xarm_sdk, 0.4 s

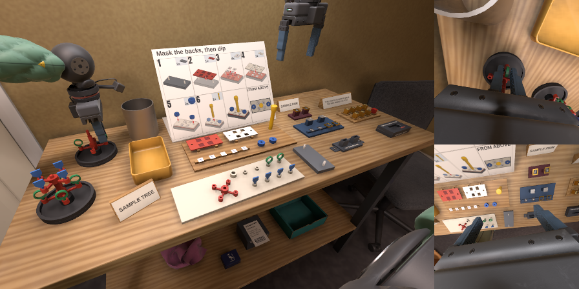R 574 -547 266, 0 0 -100, 0 -100 0, 110. L 739 14 61, 0 0 -100, -100 5 0, 16. Camera 137 -46 391, 71 -39 -58, -48 -88 0
right.set_servo_cartesian([574.1, -546.5, 266.1, -179.9, 0.1, 0.0])
right.set_gripper_position(850)
left.set_servo_cartesian([739.0, 14.1, 61.1, 179.9, 0.0, -93.1])
left.set_gripper_position(121)

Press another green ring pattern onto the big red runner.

right.set_servo_cartesian([574.2, -546.5, 266.0, -179.9, 0.2, 0.0])
left.set_servo_cartesian([738.2, 14.1, 79.8, 179.9, 0.0, -93.2])
